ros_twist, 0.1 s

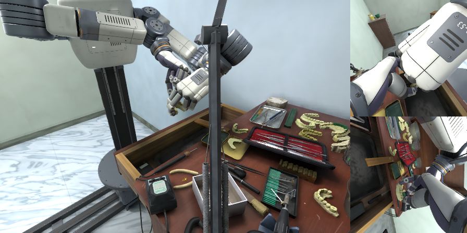R 541 126 924, 37 -40 -84, 70 71 -3, 0, tips 15 37 124, 16 53 125, 6 45 65, -10 42 58, -22 42 52. L 564 132 897, -39 -14 -91, -26 96 -4, 49, tips 16 -15 124, 23 -78 126, 7 -79 125, -10 -43 56, -22 -42 51. Base. Camera 995 -84 1134, -79 36 -49, 44 90 -4

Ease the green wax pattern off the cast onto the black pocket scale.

right_twist: {linear: {x: 0.001, y: 0.003, z: 0.010}, angular: {x: 0.00, y: 0.00, z: 0.00}}
right_gripper: {position: 0.000}
right_thumb: {thumb_x: 0.000, thumb_y: 0.000, thumb_z: 0.000}
right_index: {index_x: 0.000, index_y: 0.000, index_z: 0.000}
right_middle: {middle_x: 0.000, middle_y: 0.000, middle_z: 0.000}
right_ring: {ring_x: 0.001, ring_y: 0.010, ring_z: -0.010}
right_little: {little_x: 0.000, little_y: 0.000, little_z: 0.000}
left_twist: {linear: {x: 0.000, y: 0.000, z: 0.000}, angular: {x: 0.00, y: 0.00, z: 0.00}}
left_gripper: {position: 0.034}
left_thumb: {thumb_x: 0.000, thumb_y: 0.000, thumb_z: 0.000}
left_index: {index_x: 0.000, index_y: 0.000, index_z: 0.000}
left_middle: {middle_x: 0.000, middle_y: 0.000, middle_z: 0.000}
left_ring: {ring_x: 0.000, ring_y: 0.000, ring_z: 0.000}
left_little: {little_x: 0.000, little_y: 0.000, little_z: 0.000}
cmd_vel: {linear: {x: 0.000, y: 0.000}, angular: {z: 0.00}}
